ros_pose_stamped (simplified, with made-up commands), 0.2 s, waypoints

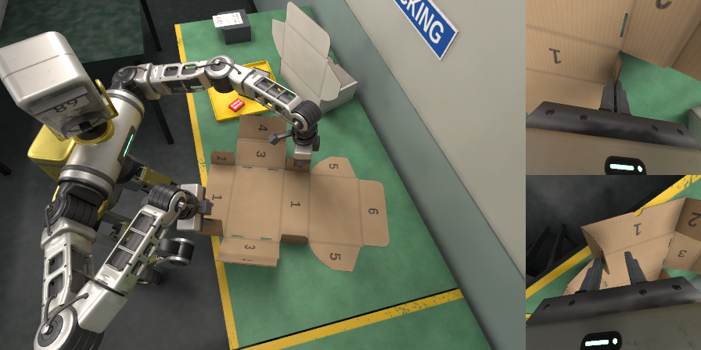R 351 -135 83, 22 28 -93, -9 96 27, 40. L 593 80 63, 5 0 -100, -3 100 0, 2. Base. Camera 537 -459 881, -6 50 -86, 99 12 1
right_pose: {position: {x: 0.3510, y: -0.1347, z: 0.0826}, orientation: {x: -0.029, y: 0.983, z: 0.140, w: 0.117}}
right_gripper: {position: 0.0398}
left_pose: {position: {x: 0.5932, y: 0.0800, z: 0.0628}, orientation: {x: -0.014, y: 1.000, z: 0.001, w: 0.025}}
left_gripper: {position: 0.0018}
base: {forward: 0.0000, left: 0.0000, turn_left: 0.000}

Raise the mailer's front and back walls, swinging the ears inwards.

right_pose: {position: {x: 0.3480, y: -0.1591, z: 0.0827}, orientation: {x: -0.017, y: 0.981, z: 0.035, w: 0.189}}
left_pose: {position: {x: 0.5933, y: 0.0800, z: 0.0629}, orientation: {x: -0.015, y: 1.000, z: 0.001, w: 0.026}}
left_gripper: {position: 0.0000}
